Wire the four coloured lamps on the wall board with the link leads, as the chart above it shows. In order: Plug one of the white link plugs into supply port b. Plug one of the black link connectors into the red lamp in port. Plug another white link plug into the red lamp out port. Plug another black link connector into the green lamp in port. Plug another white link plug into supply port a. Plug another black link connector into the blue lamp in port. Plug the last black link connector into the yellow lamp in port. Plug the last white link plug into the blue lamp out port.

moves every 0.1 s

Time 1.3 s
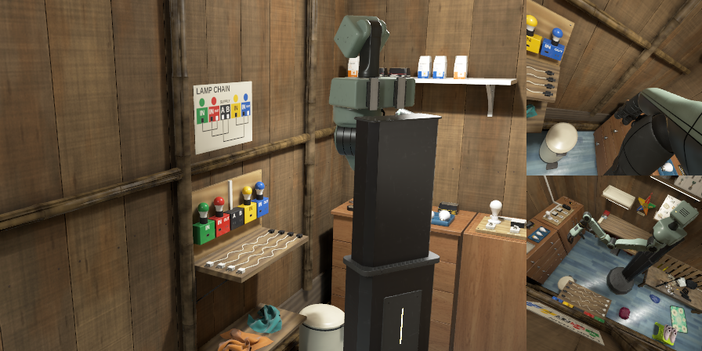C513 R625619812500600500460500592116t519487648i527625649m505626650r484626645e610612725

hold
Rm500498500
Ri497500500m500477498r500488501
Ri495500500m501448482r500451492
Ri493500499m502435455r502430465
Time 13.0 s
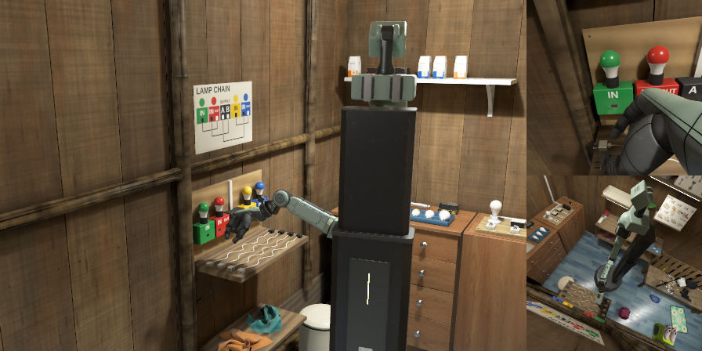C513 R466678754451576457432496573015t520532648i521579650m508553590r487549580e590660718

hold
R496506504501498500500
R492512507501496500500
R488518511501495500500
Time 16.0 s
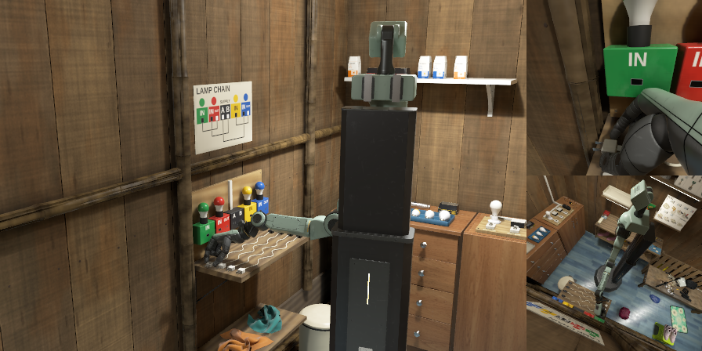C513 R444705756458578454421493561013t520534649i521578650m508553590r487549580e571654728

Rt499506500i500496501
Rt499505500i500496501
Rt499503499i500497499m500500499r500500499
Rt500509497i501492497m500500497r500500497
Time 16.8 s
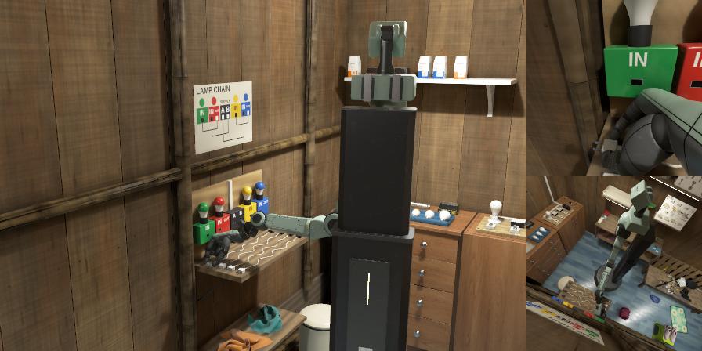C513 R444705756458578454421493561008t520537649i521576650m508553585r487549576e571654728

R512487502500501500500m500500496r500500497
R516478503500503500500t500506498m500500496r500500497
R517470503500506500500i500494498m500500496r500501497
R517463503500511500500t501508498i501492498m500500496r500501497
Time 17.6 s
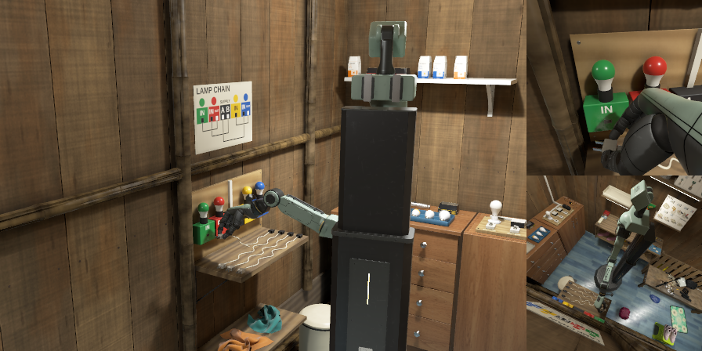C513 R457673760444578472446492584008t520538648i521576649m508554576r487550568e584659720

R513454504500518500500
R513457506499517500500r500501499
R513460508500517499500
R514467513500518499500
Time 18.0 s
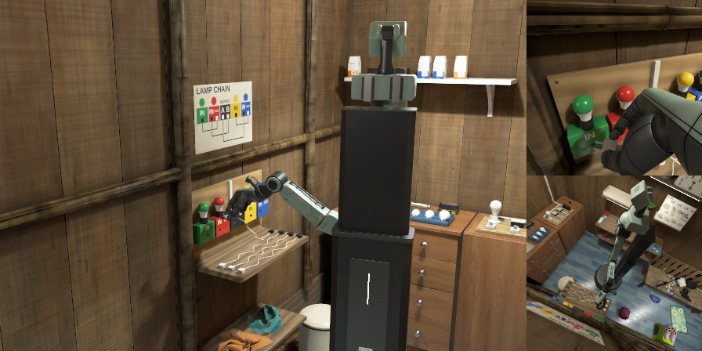C513 R463655764439578487471493595008t520538648i521576649m508554576r487552567e582658719

R516475517500518500500
R518485523500517500500
R520493528500517499500
R521501534500518499500
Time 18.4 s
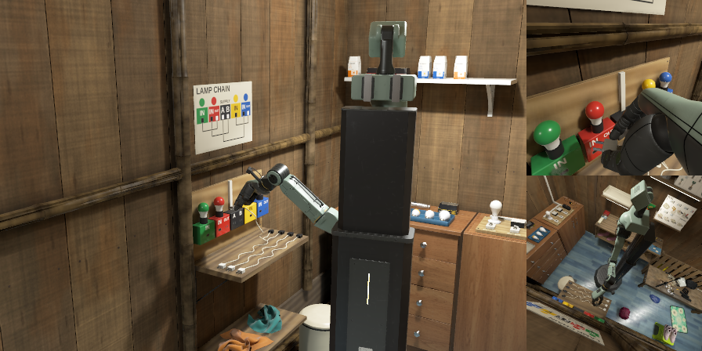C513 R471650773437578501493493600008t520538648i521576649m508554576r487552567e579658719

R521506538500518500500
R522509539500518500500
R522511539501518499500
R520513537501519499500
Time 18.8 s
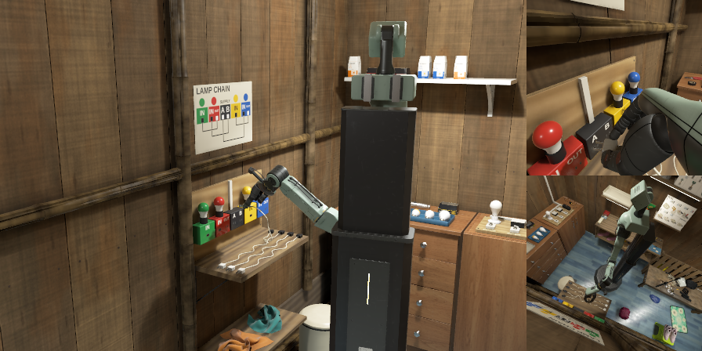C513 R481654793441578520523493597008t520538648i521576649m508554576r487552567e580658721

R517517535500519499500
R511523531500518499500
R506528526501518500500
R499532519501517500500
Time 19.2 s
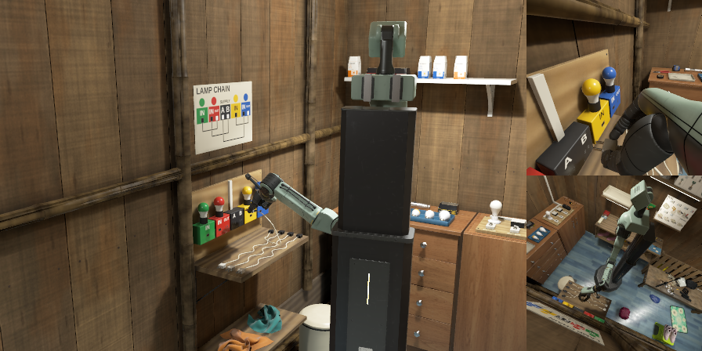C513 R486665807448578535549493587008t520538648i521576649m508554576r487552567e577656724

R494535514500515499500
R491531511500512499500
R490523509500509500500
R490513507
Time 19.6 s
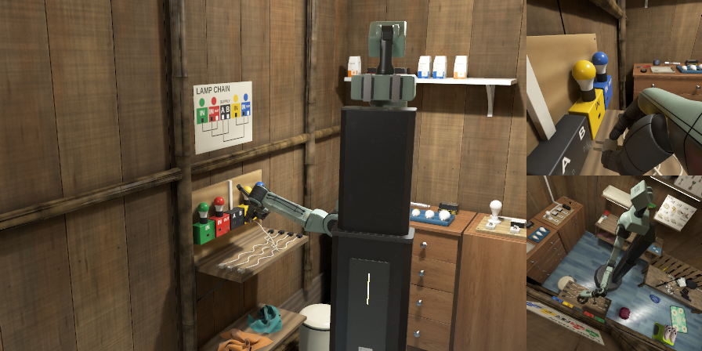C513 R483676811454578543562493579008t520538648i521576649m508554576r487552567e569654726

R492506505
R496502503
Rt502509498i501492498
Rt502505499i500495499
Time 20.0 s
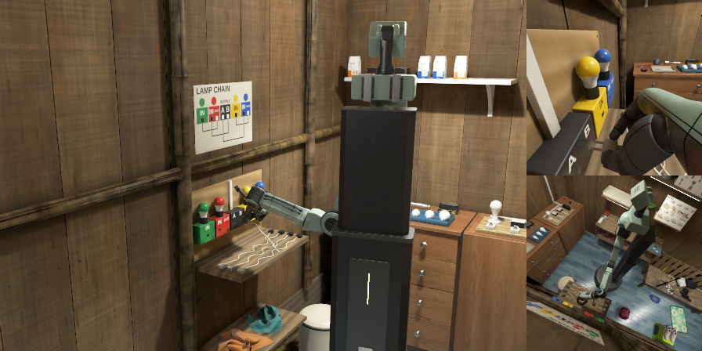C513 R480678813455578543562493578008t520538649i521576649m508554576r487552567e567653727

Rr500500501
Rm500500501
Rt500506499
hold
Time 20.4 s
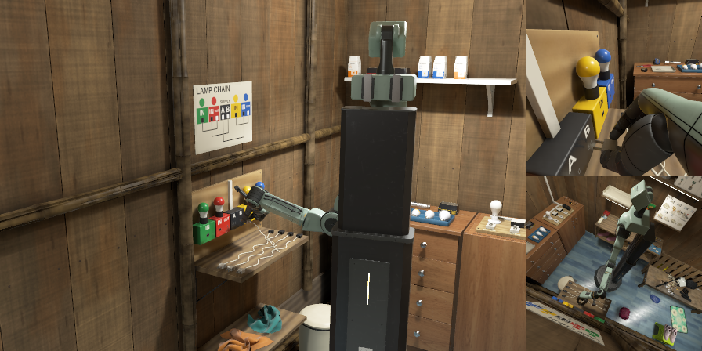C513 R480678813455578543562493578009t521538649i521577650m508554576r487552568e567653727

R499501502500498501500
R499502503500496502500
R500501503500496502500
R500500502
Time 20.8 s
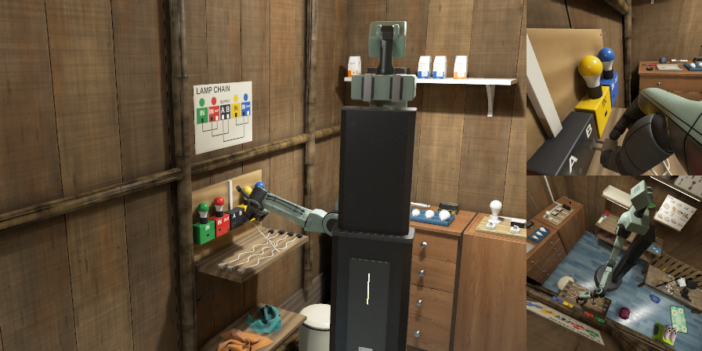C513 R480678814451577541558495581009t521538649i521577650m508554577r487552568e569653727

R499500501
R498500501500500501500
R497500501
hold
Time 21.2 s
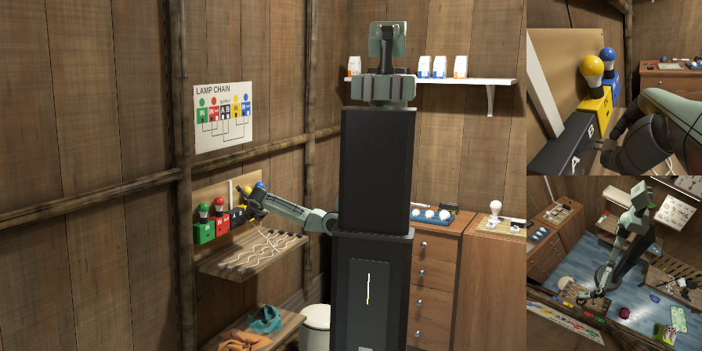C513 R479678814450577540559495581009t521538649i521577650m508554577r487552568e569653728

R499499500
hold
R500500500
R500502501t499506498
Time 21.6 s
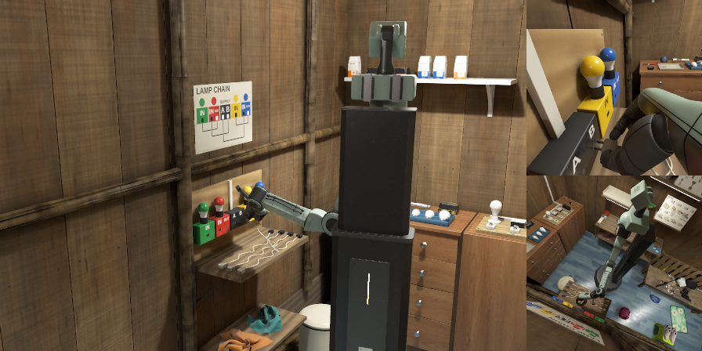C513 R479678814450577540559495581009t521538649i521577650m508554577r487552568e568653728

R499501502499500498500
R498498501498500497500
R498497501498500497500
R498498501498500497500
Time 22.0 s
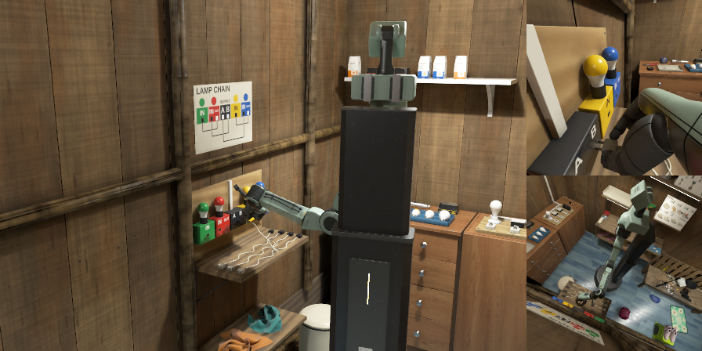C513 R478678815454580539558495581009t520538649i521577650m508554577r487552568e566652729

hold
hold
hold
R497500500499501501500t500507498i501493498
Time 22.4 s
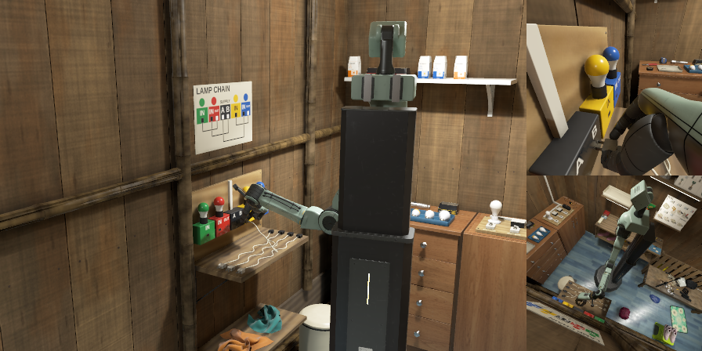C513 R478678815454580538558495581009t520538649i521577650m508554577r487552568e565651729

R495500501498503502500t500508498i501491498
R493500502498504502500t500509498i501490498
R492500503498505502500t502509498m500500499
R492501503497505502500t503510497i502487496
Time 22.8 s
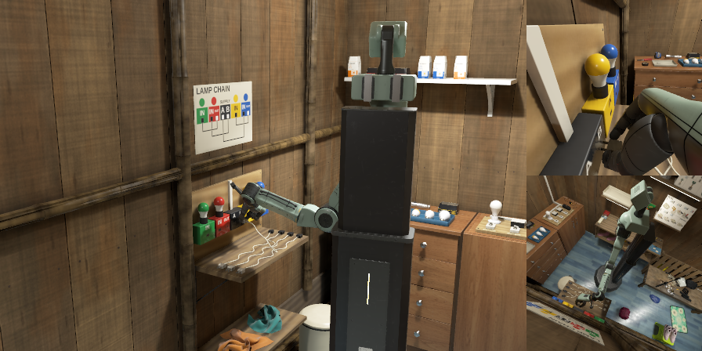C513 R475678816454580539564499577007t519539648i520577650m508554576r487552568e562649731

R493501503497505502500t503512496i503485495
R494501503497504503500t503514496i503482494
R493500503497504503500t503516495i503481494
R493500503497504502500t505517495i503479493r500500499
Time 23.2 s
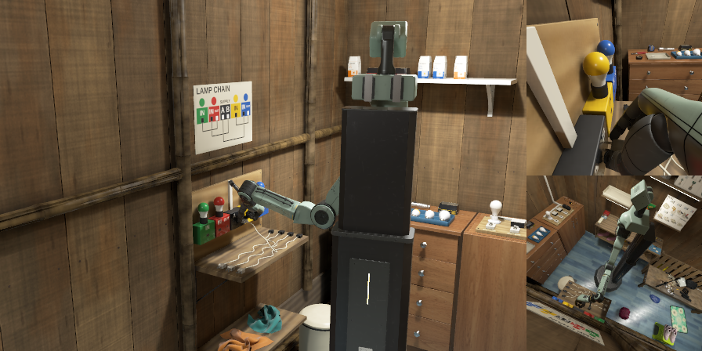C513 R474678817454580538568505573006t516540647i521577650m508554576r487552568e558647733

R493501503497505502500
R493501502498505503500t508517495i503479493
R494501502498503502500i503480493
R497501500501497499500
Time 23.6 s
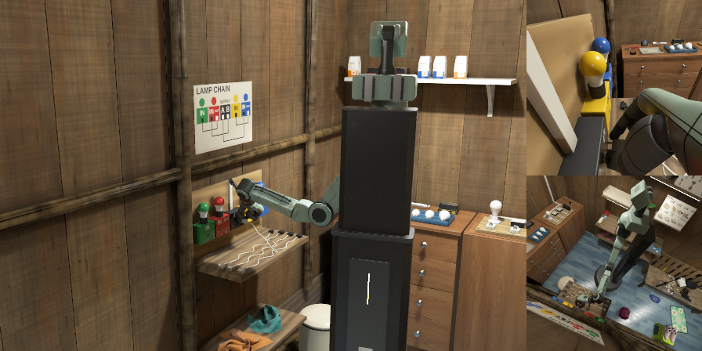C513 R474678817455581538572509568006t514541647i521577650m508554576r487552567e555645734

R501500499505491497500t511516495
R502500498506490496500
R503499498506492496500
R502498498504495498500
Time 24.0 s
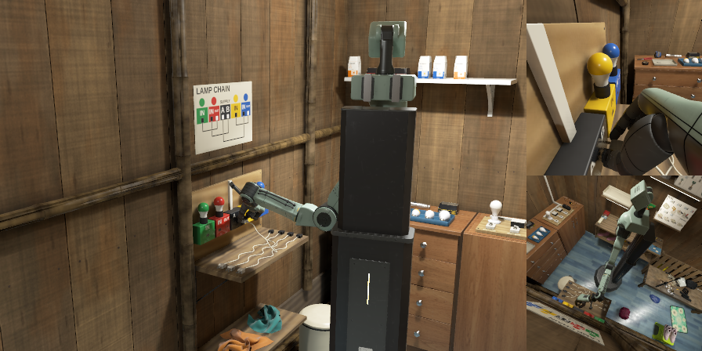C513 R475678816454580538563499578007t521540648i521577649m508554576r487552567e560649732

hold
hold
Rt502513496i502484495
R500498500t501505499i501495499
Rt500499500i500501500
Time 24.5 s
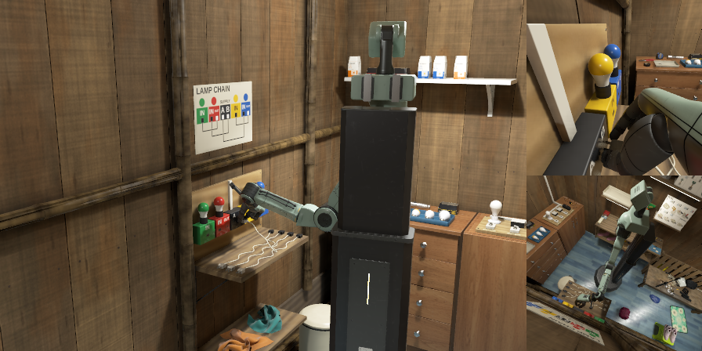C513 R475678816454580538562498578008t520539648i521577650m508554576r487552567e561649731

hold
Rt501499500
Ri500500499
hold
R502501499500498500500
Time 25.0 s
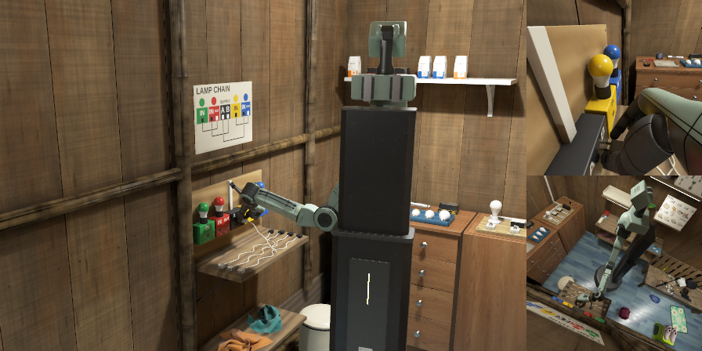C513 R475677816454580538562498578010t520537648i521579649m508554576r487552567e561649731

R504501498500496501500
R507502498500495502500i500499501
R508503498500494502500
R506502499500494501500
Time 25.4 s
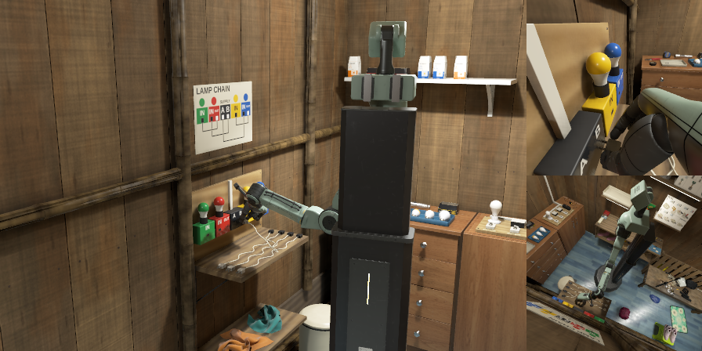C513 R477678815450579535556500583010t521537648i520579650m508554576r487552567e566652730

R504501499500496500500
R502501500
Rt500501499
hold
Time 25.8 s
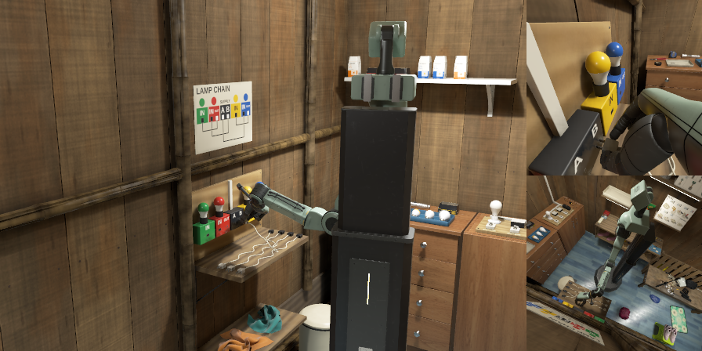C513 R478679815448579533553500585010t521537648i520579650m508554576r487552567e569653729

hold
Rt498498500i500499500m500499514r500497513
Rt498497501i500496500
hold
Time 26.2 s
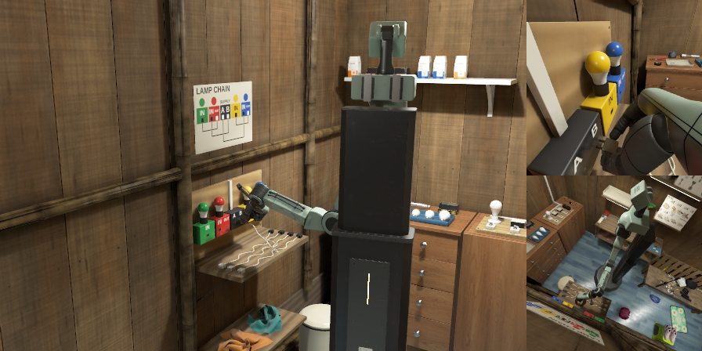C513 R478679815448579533553500585011t520535648i520578650m508552586r487549577e569653729

Ri501495500
Rt500503499i500497499
Rt501509498i501492498m500500497r500500497
Rt501515496i502487495m500499496
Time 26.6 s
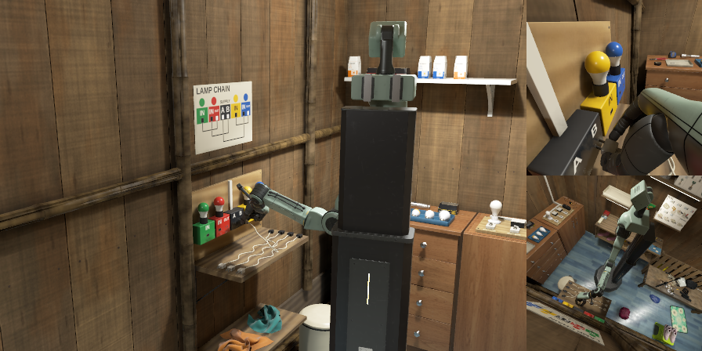C513 R478679815448579533553500585009t520536648i521575650m508553588r487549578e569653729

Ri502487496r500500496
Rt501514497i502486496m500500496r500500497
Rm500500496r500500497
Rm500500496r500500497
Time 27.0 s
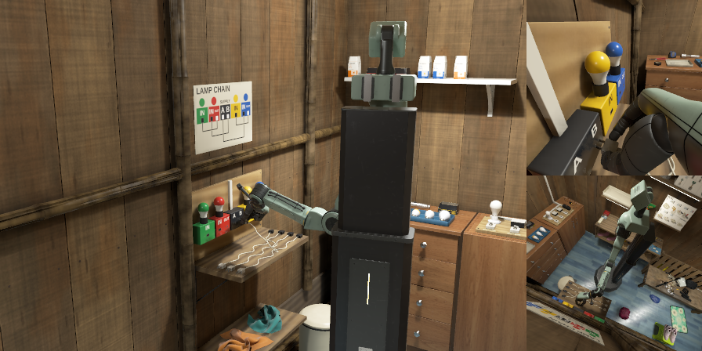C513 R478679815448579533553500585008t519537648i521574650m508552584r487549575e569653729

Rm500500496r500500497
Rt501513496m500500496r500501497
R500499500500500501500t502516495i503483494m500500496r500501497
R498499501499501501500t502521493i504478492m500501497r500501497
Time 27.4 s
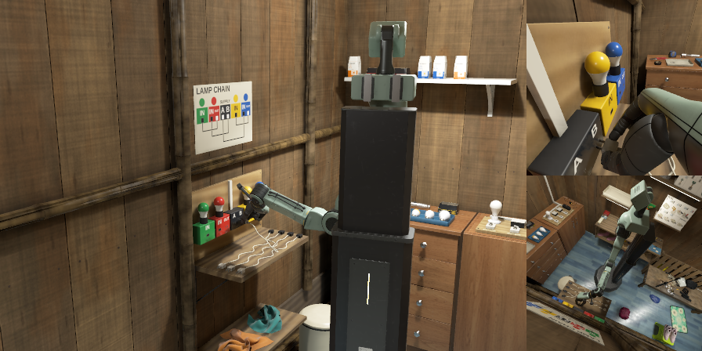C513 R478679815448579533554500584007t519537648i521575650m509552578r487550570e569653729

R496498502498503501500t502522493i504477492r500501497
R494498503498504502500t503523493i504476492m500501498
R492499503497504502500i504476491m500501499r500502498
R492500503497505502500t505522493
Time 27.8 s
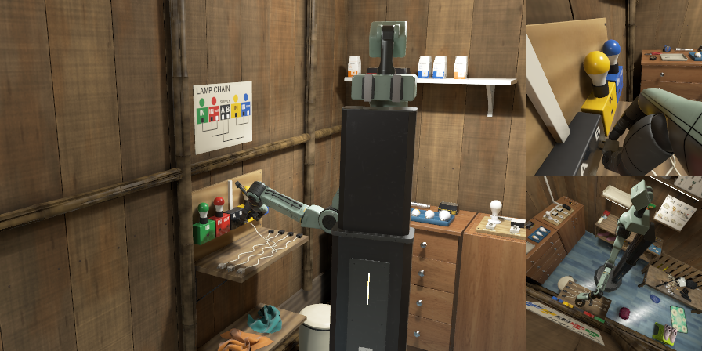C513 R476678816448579533559505581007t517538648i521575650m509554576r487552567e565651731

R492500503497505502500i504476491
R491501504497504502500
R491501504497504503500
R490501504497504503500
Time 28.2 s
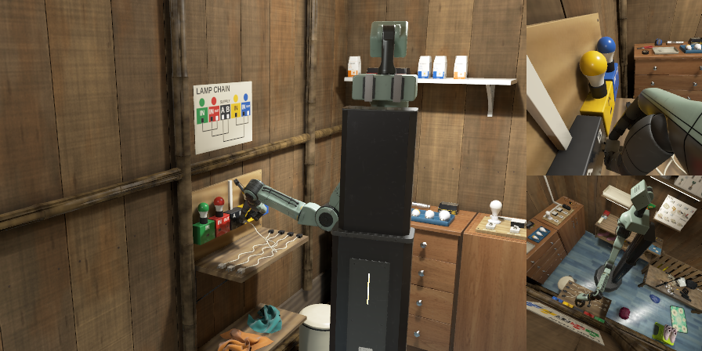C513 R476678817448579533565511576007t514539648i521575650m509554576r487552567e562649733

R490502504497504502500t509521493
R491502503497504502500t507522493
R493502502498503502500
R496502501502497500500
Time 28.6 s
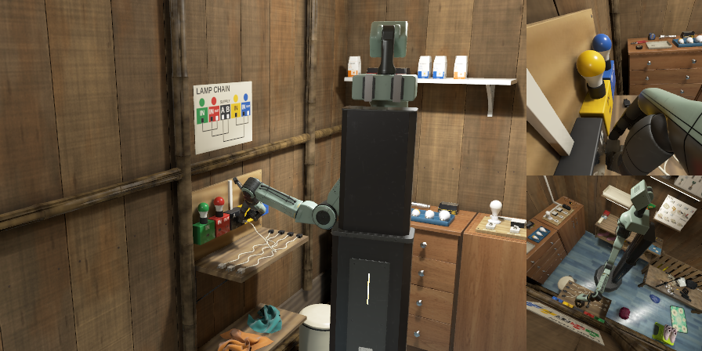C513 R475678817449579533568514572006t513539647i521575650m509554576r487552567e560648734

R500501499505491497500
R502501498506489496500
R502501498506491497500
R502500498504495498500
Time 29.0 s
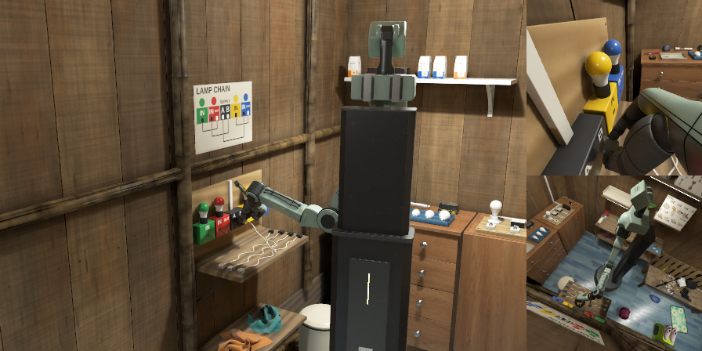C513 R476678817448579533558504581007t518538648i521575650m509554576r487552567e565651731

R501500498
R501500498500499500500
hold
Rt502522492
Rt501517495i503482494
R500500499t500506499i501494499
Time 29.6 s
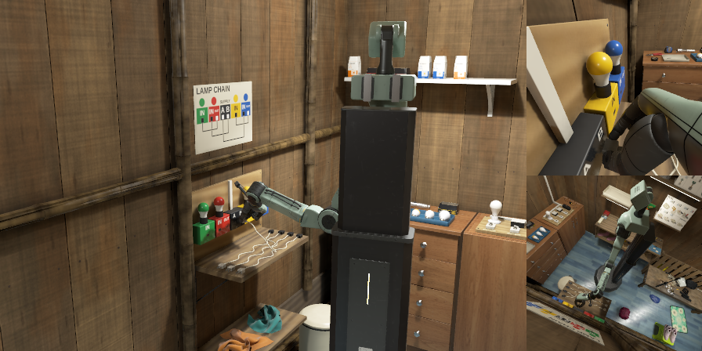C513 R476678817448579533557504582007t518538648i521575650m509554576r487552567e565651731

Rt500499500i499500500
Ri499500500
Rt500499500i500500499
Rt500499500i500500499
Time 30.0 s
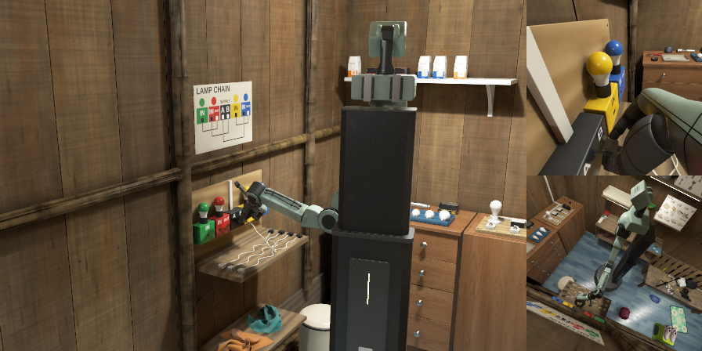C513 R476678816448579533557504582011t518536648i521577650m509554576r487552567e565651731

Rt500497500i500502500
Ri500502500
hold
Rm500500501r500500501
R500499500t501500500m500499506r500498505
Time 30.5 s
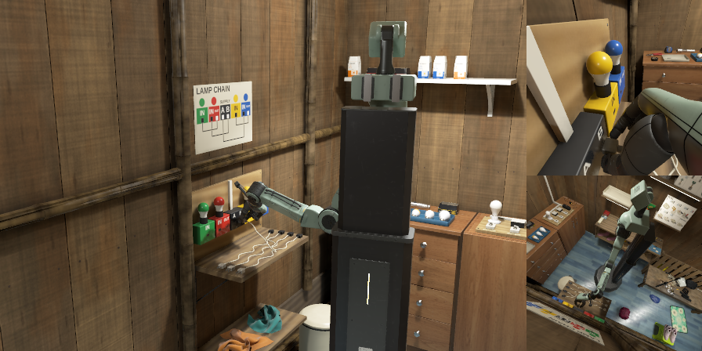C513 R476678816448579533557504582014t518534648i521580650m509554576r487552567e565651731

Rt501499500m500498509r500498506
Rt501499500i499500500m499498509r500499506
Rm499500506r500499506
Rr500499506
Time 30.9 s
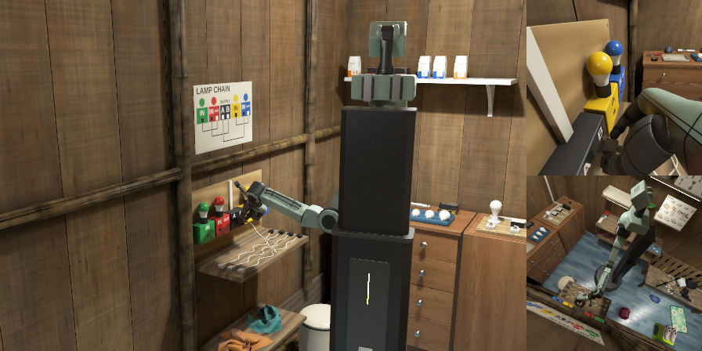C513 R476678816448579533557504582014t519533648i520580650m508552586r487550575e565651731

R501500500501499500500m500500503r500498505
R501501499502498499500m500500503
R502501499502497498500
R502501499502497499500
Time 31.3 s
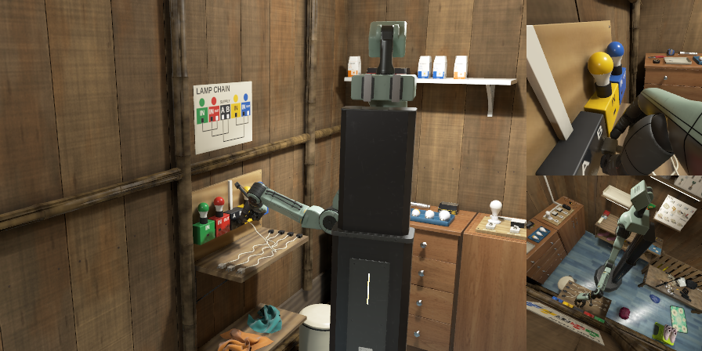C513 R476678816448579533555501584014t519533648i520580650m508552589r487548579e566652730

R502501499501498500500
hold
hold
hold
Rt501502501i501496500
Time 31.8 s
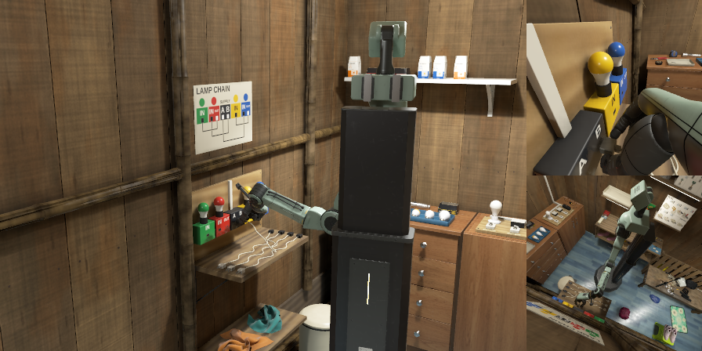C513 R476679816448579533553500585014t519533648i520580650m508552590r487548580e568652730

R500500500t501504501i501494500
hold
Rt500506500i500499500
Rt500506499
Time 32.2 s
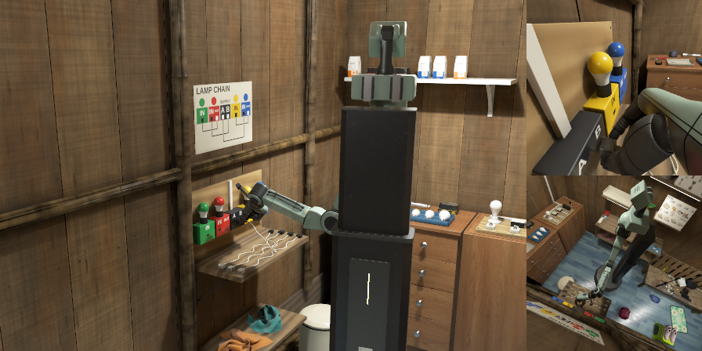C513 R476679816448579533553500585009t519537649i521577651m508552590r487548580e568652730

Ri501492498m500500499
Rt501510497i502486496m500500496r500500497
Rt502514495i503481494r500500496
Rm500500496
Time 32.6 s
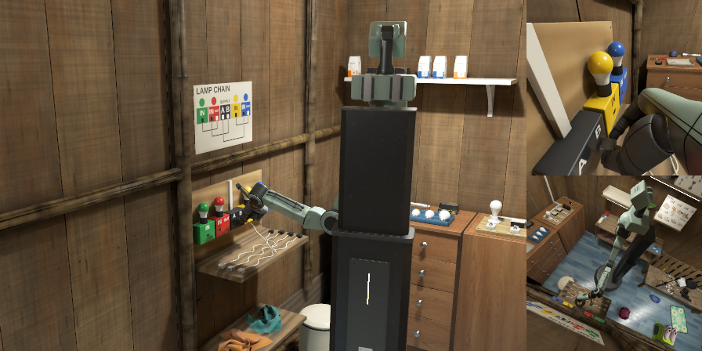C513 R476679816448579533553500585007t520538649i521576650m508552586r487548576e568652730

Rt501515495m500500496r500500496
Ri502483495m500500496
Rm500500496r500500497
Rm500500496r500501497
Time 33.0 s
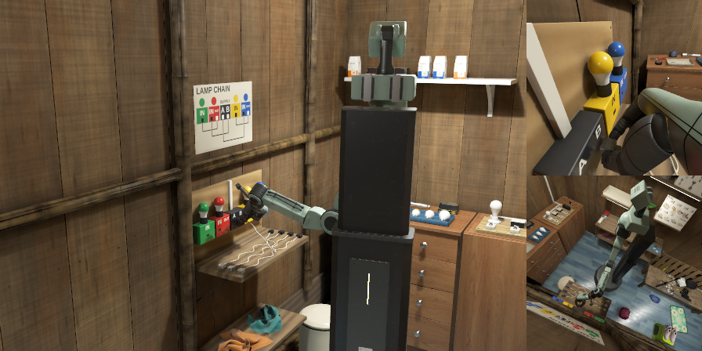C513 R476679816448579533554500584007t519538648i521575650m508552581r487548573e568652730

R499499499t502522493i504476492m500500496r500501497
R498499500499502500500t503526491i505473490m500500496r500501497
R496499500498504501500i505472490m500501497r500501497
R495499500497504502500
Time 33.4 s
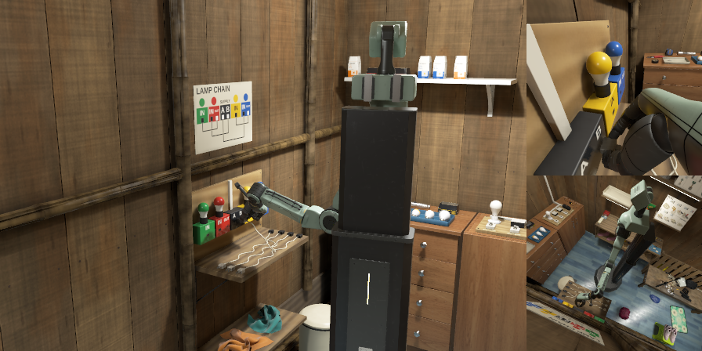C513 R476678816449579533556502583006t519539648i522575650m508553577r487550569e566651731

R493500501496504503500m500501499r500502499
R492500502496505503500
R492500503497504502500
R492501502497504502500
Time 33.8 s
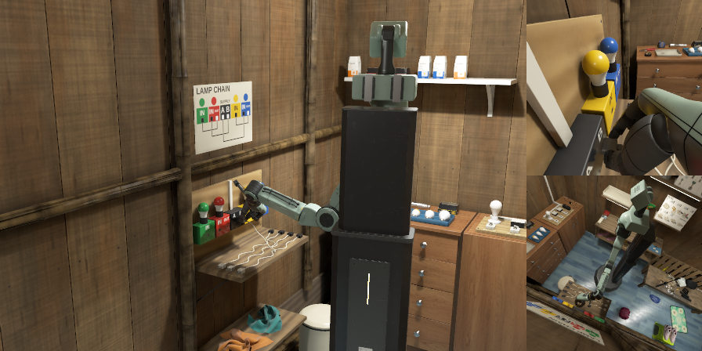C513 R475678817449579533563508577006t516540648i522576651m508554576r487551568e563650732

R491501502497504503500t508524492r500500499
R491501503497504503500
R491501503497503502500t507524492i504471489
R491501502497503502500
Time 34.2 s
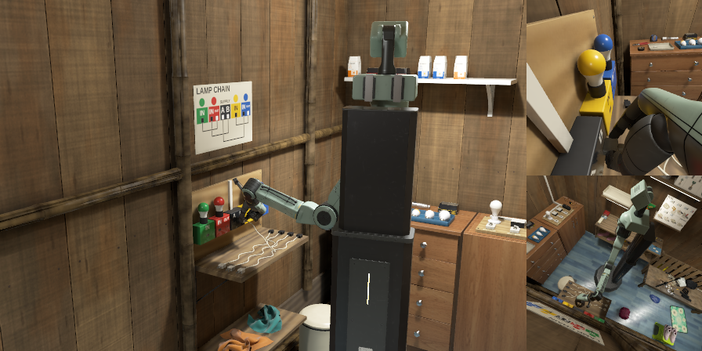C513 R475678817449579533568513573006t513541647i520576651m508554576r487551567e560648734

R494502501499500501500
R498501499504493499500
R500501498506490497500
R501501497506490496500
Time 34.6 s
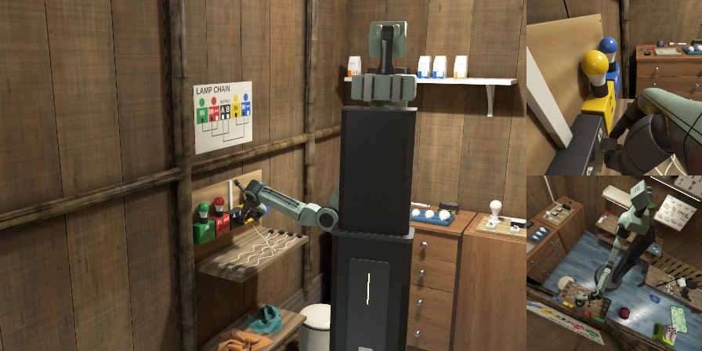C513 R475678816448579533561507579006t516540648i521576651m508554576r487551567e563650732

R501500497505493497500
R501500498502496499500
Rt503525491
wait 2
Rt501513496i502485496
Rt501500500i500499500
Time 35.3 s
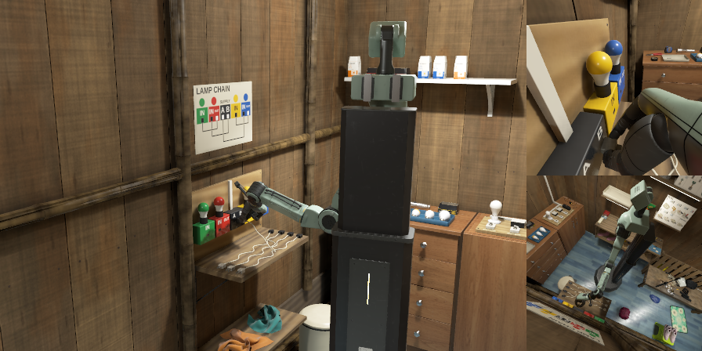C513 R476678816448579533557504582007t518540648i520577651m508554576r487551567e565651731

Rt500499500i500501500
R500500498
Rt500499500i500500499
hold
Rt500496500i499502499
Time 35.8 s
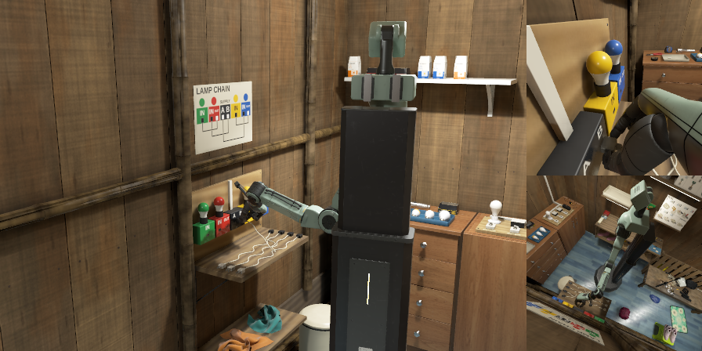C513 R476678816448579532557504582010t518538648i520580651m508554576r487551567e565651731

hold
Ri499502500
Ri500501500
Rt501499500i500499500m500499503r500499502
Ri500498500m500499507r500499506
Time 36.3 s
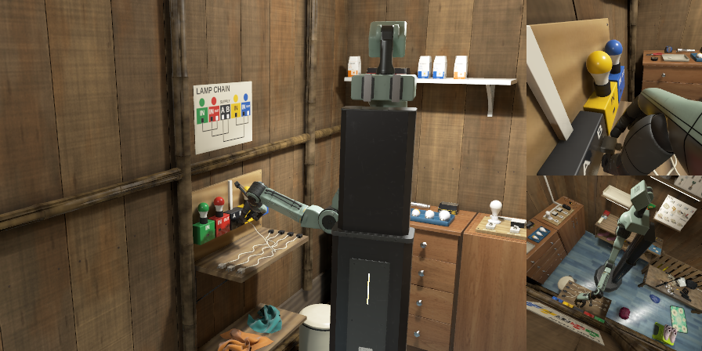C513 R476678816448579532557504582014t518535648i520582650m508553577r487551568e565651731

Rt501498500m500498509r500497508
Rm500500506r500498508
Rm500500505
R503496498
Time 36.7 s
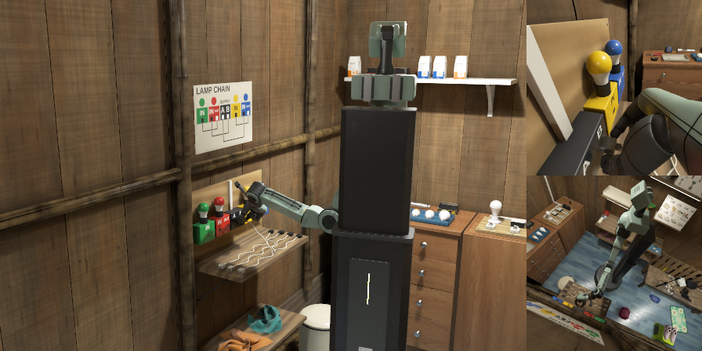C513 R476678816448579532557504582015t518533648i520581650m508552585r487548577e565651731

R508490495
R514487493501498499500
R519485493502495496500
R522487496503492492500i500499500m500500502r500500501
